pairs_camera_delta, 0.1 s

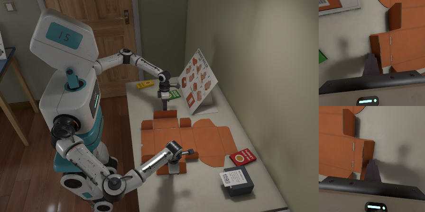R 66 342 1276, 1 59 81, 6 81 -59, 0. L 38 45 1605, 3 86 50, 5 50 -86, 0. Base. Camera 1156, -2 -74 -67

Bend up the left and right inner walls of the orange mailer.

R: position x=+0 y=-2 z=-3 rotation rx=-2.1 ry=+0.0 rz=+0.1 | L: position x=-1 y=-3 z=-3 rotation rx=+2.0 ry=-0.1 rz=-0.3
